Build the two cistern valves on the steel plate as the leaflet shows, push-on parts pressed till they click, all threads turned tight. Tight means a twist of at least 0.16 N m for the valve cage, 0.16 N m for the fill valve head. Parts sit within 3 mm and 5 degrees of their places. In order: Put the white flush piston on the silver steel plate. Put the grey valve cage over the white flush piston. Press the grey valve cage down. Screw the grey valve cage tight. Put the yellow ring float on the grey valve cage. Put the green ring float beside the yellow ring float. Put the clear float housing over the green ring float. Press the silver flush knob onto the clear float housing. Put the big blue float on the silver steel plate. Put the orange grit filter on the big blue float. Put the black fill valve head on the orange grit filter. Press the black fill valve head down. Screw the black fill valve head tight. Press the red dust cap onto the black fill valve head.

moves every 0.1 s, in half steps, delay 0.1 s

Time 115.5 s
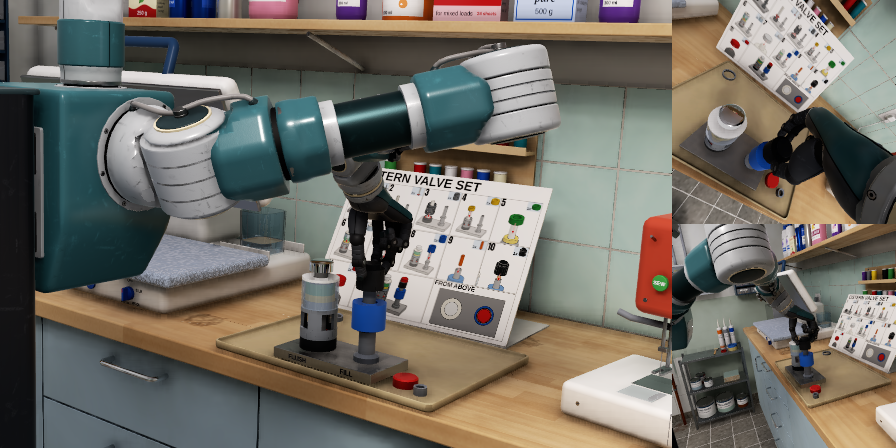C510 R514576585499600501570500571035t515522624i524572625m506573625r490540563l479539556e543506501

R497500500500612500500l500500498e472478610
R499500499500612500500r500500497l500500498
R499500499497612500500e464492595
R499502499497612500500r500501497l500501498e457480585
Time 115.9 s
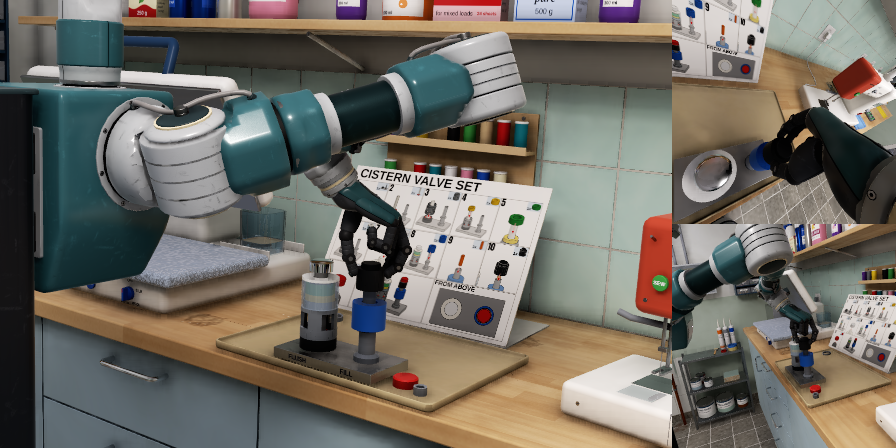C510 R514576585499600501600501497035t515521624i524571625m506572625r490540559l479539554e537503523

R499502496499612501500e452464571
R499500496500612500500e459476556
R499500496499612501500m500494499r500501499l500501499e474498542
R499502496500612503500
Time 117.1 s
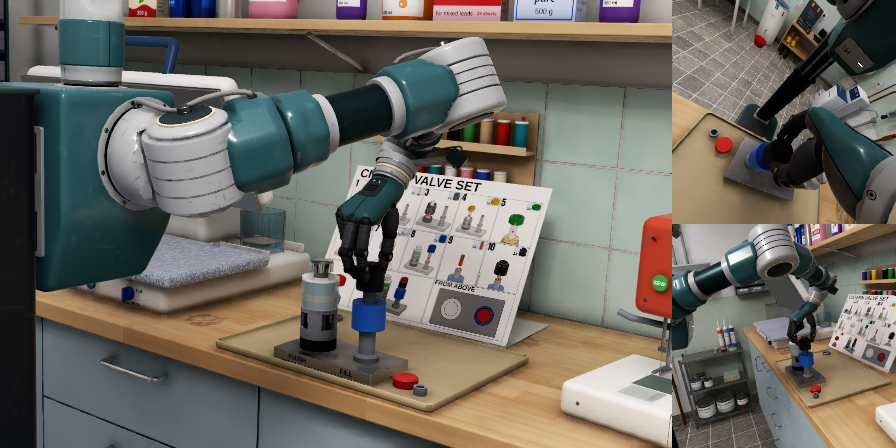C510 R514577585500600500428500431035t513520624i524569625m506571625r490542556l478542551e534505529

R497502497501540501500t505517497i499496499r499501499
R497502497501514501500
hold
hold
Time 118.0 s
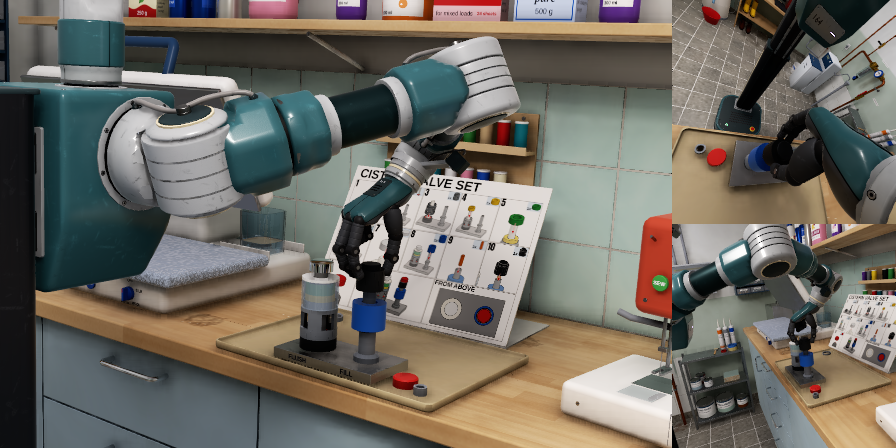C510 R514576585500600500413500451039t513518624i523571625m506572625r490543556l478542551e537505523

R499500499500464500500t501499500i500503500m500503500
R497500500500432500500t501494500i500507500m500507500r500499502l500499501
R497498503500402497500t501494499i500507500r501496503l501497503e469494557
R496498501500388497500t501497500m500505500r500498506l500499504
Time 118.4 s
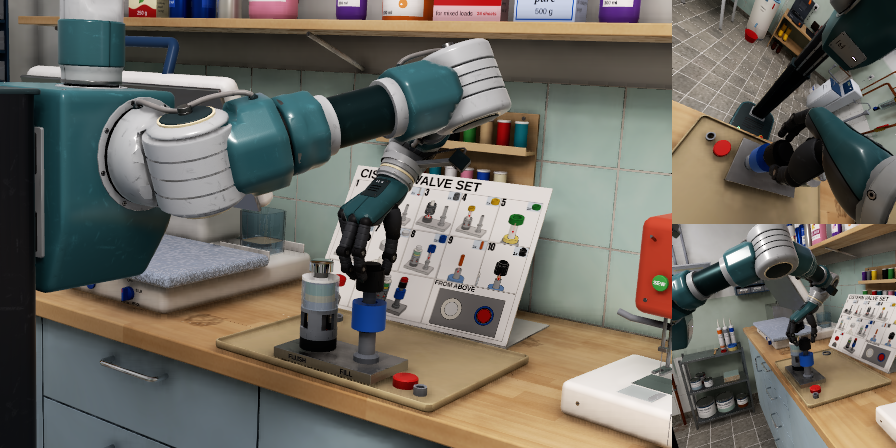C510 R514577584499600501436500423048t514514624i524576625m506577625r490542557l478541551e535506528

R496498501499386499500t501500500r500499504l501499503
R497498500499386499500m501501500r500500503l501499505e477484528
R499498501500384497500r500500502
R499498501500384497500r500500502l500500504
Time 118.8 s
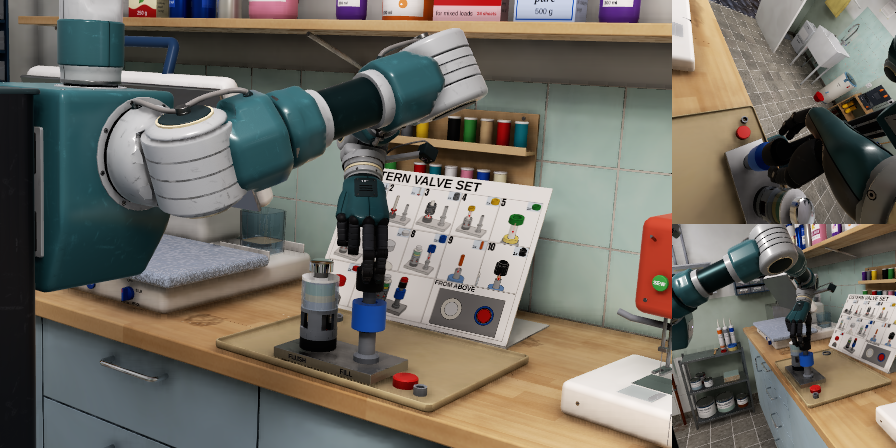C510 R514576585499600501515501401052t515513624i524579625m506580625r490540562l479539557e529503536

R497498503500386497500r500500502l500500502
R496498501500386497500r500500502e505472473
R496500501499386499500r500500502
R496498501499388499500r500500502
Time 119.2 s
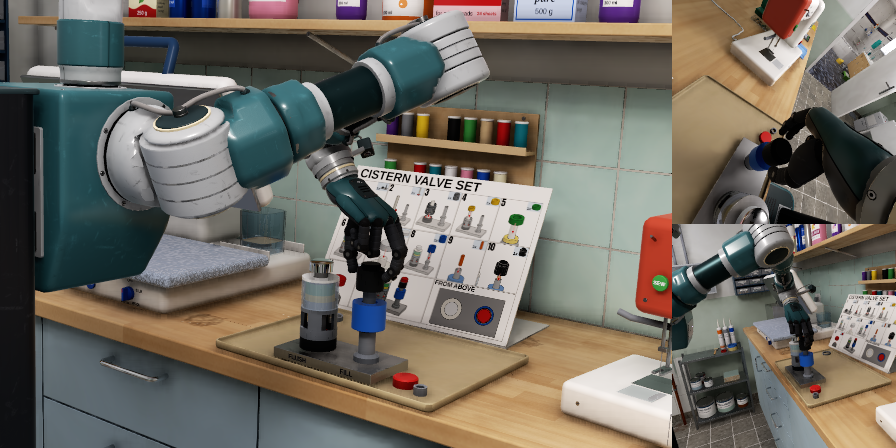C510 R514577585500600501590501456052t515513624i524579625m507580625r490540565l479539559e530497531

R497498500499388499500
R496500498501386499500e532492417
R496500498501386499500
R494498500499386499500
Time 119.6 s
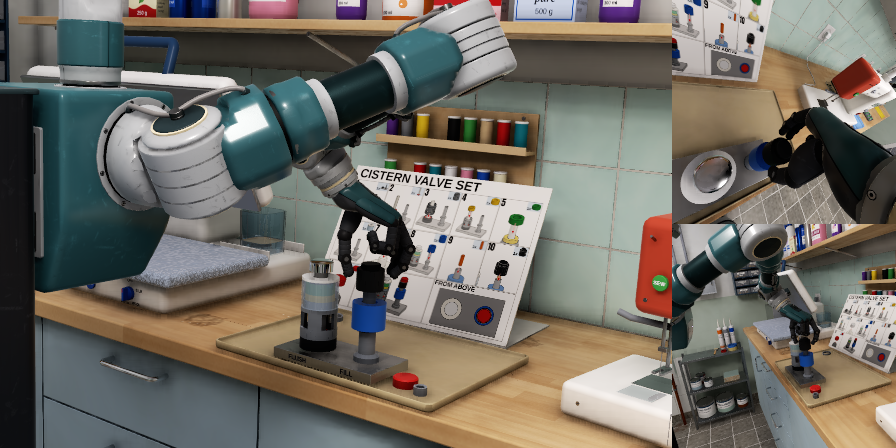C510 R514577585500600500596500528052t515513624i524579625m507580625r490540566l479539559e535495520

R494498500499388499500
R496500498500394500500e525524390
R496500498500398500500e513516407
R497498500501410501500
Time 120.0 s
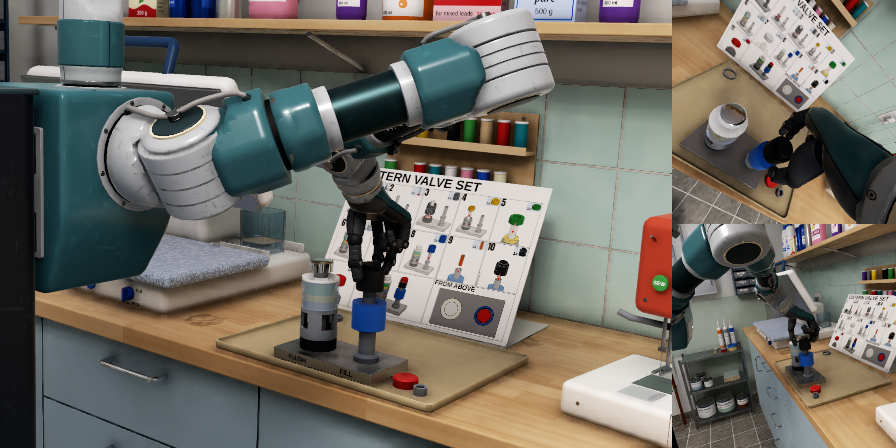C510 R513577585500600499546501589052t515513624i524579625m507580625r490540566l479539559e541499498

R499500501501422501500
R501500501501442501500
R500498500501472501500
R497498500
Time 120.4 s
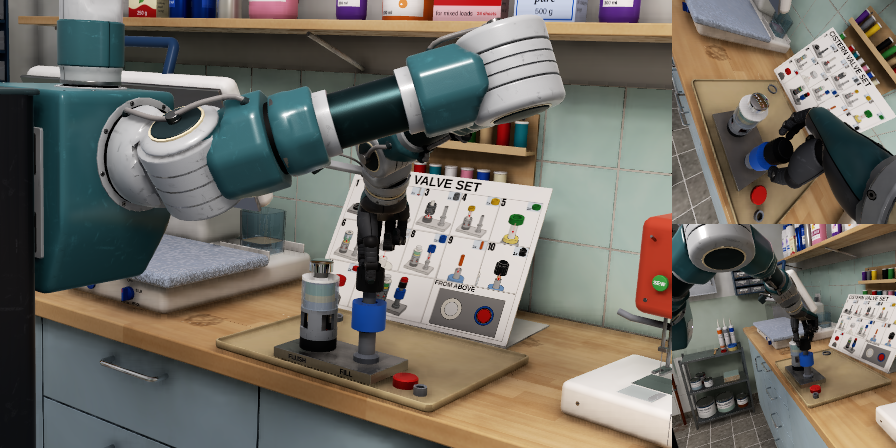C510 R513577585500600500496500600052t515513624i524579625m507580625r490540566l479539559e542501487

hold
hold
R497500500500504500500t500505500i500496500m500495500
R497500500500506500500e503510497
R497500500500508500500t500505500i500496500m500495500e506516494
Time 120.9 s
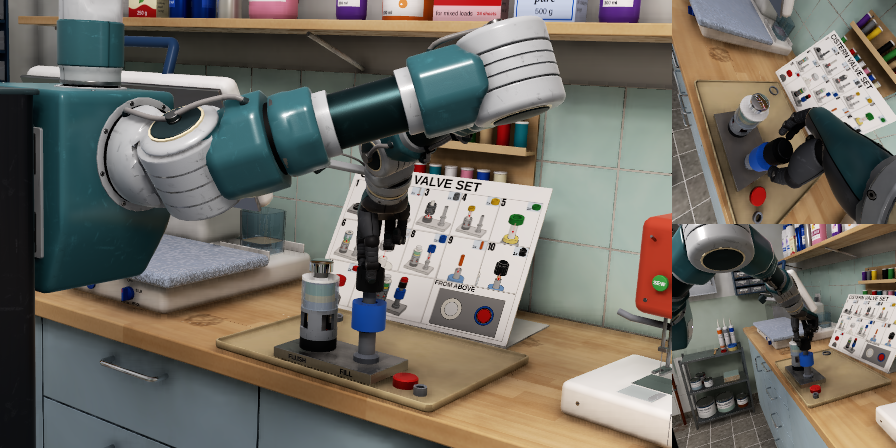C510 R513576585500600500497500600050t515514624i524579625m507579625r490540566l479539559e542501487

R497500500500508500500t500504500i500496500m500495500e506516494
R497498500500508500500t500504500i500496500m500495500e504514496
R497500500500510500500t500504500m500495500e504516499
R497498500500522500500t500504500i500496501m500501500e506518500
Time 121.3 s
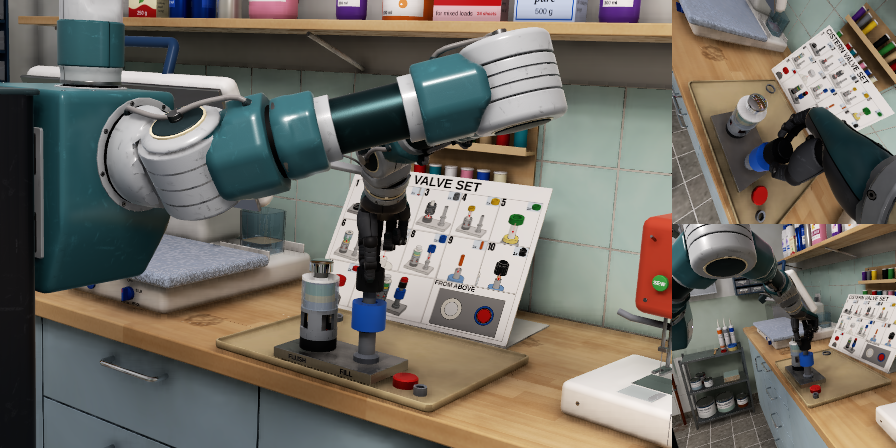C510 R513576585500600500503500600038t515520624i524573625m507573625r490540566l479539559e543505487

R496500498500540500500t500499500
R496500498500568500500t501503499i500500499m499496499e508526531
R497500500500594500500t501509498i499497498m499492498r500501498l500501498
R500502500500606500500t501513498i499495499m500491498r500500497l501500497
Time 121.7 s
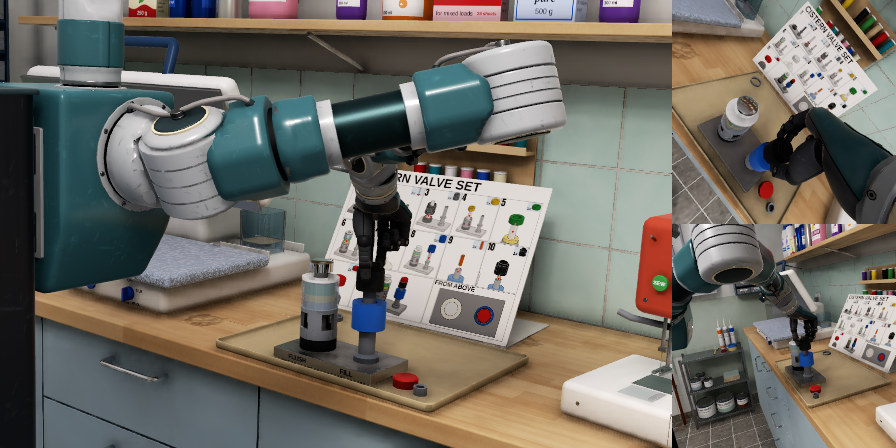C510 R513576585500600500532500595038t515520624i524572626m507574626r490540566l479539559e544507491

R500500500500610500500t500513498i499494500m500491498r500500497l501501497
R500500500500612500500t500515497i499493499r500500497l501501497
R500500497500612500500r500500497e469494607
R500500497500612500500r500500497l500500498e462484597
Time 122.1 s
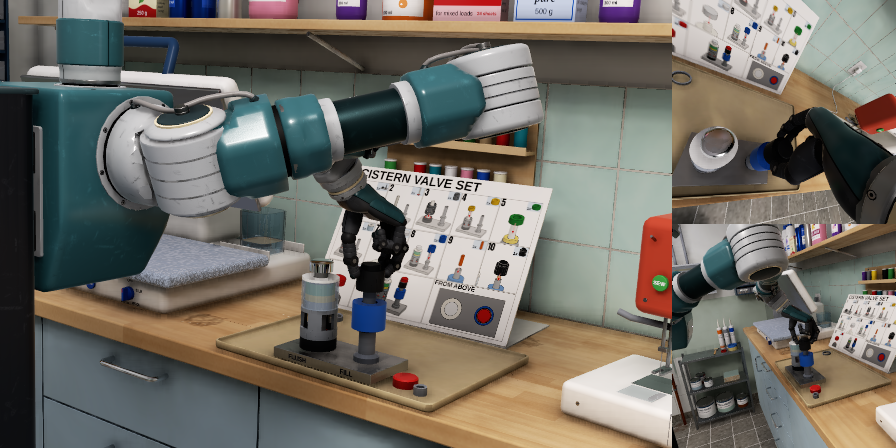C510 R514577586499600501594500534035t515522624i524571625m506573626r490540562l479540555e540506517

R499500496499612501500i499495499r500500497l500500498e450462589
R499500496497612500500e449458577
R497500494500610500500r500501497l500501498e456474561
R497500494500610500500
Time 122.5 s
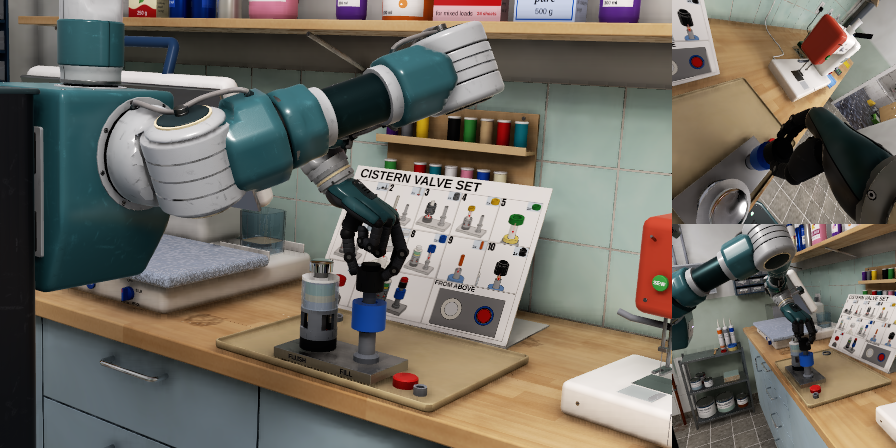C510 R514577586500600500588500453035t516522624i524571625m506572625r490540559l479540553e530499533

R497500494501612501500
R497502494500612503500t499515497r500501499l500501499
R496502493500610503500
R496502493500610503500
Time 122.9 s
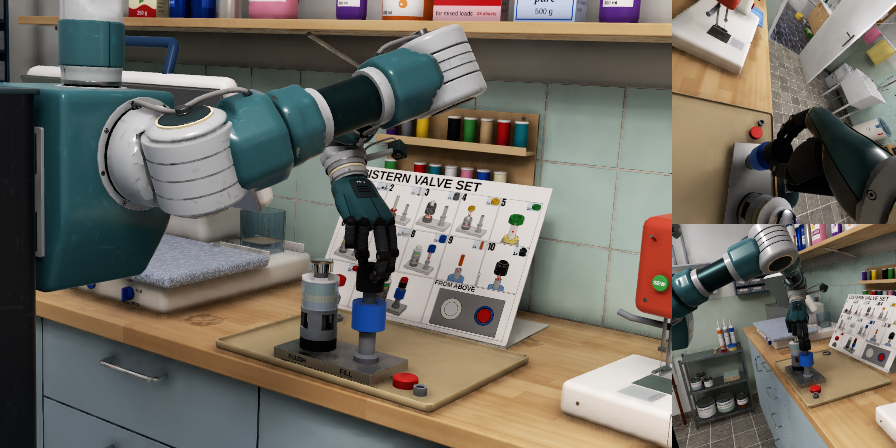C510 R514577585500600501525501403035t516521624i524571625m506572625r490542557l478542551e530504536

R494502494501610501500r499501499
R494502494501612501500
R496502496501610501500e529516455
R494502497501598501500
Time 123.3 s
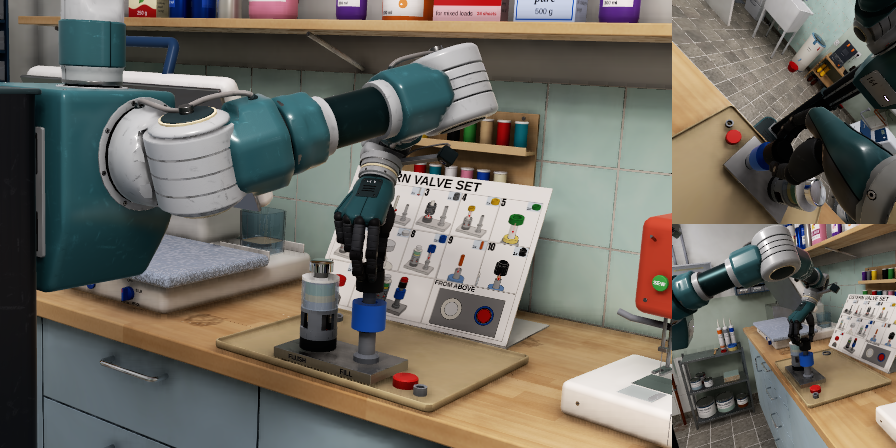C510 R514577585501600500455501411035t515520625i524570625m506571625r490542556l478542551e533507532

R494502497501582501500
R496502498501552501500
R496502498
hold
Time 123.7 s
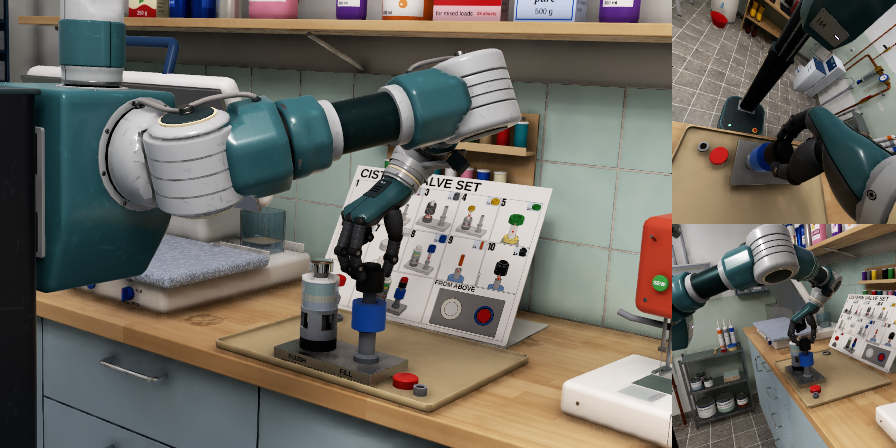C510 R514577585500600499413500452035t513521624i524569625m506571625r490542556l478542551e538508523

hold
Rt502513497i500498499m500495498
R496500498503500500500t501505500i500499500m500498500
R496498498t500499500i500501500m500501500
R496498498503496500500t500499500m500501500
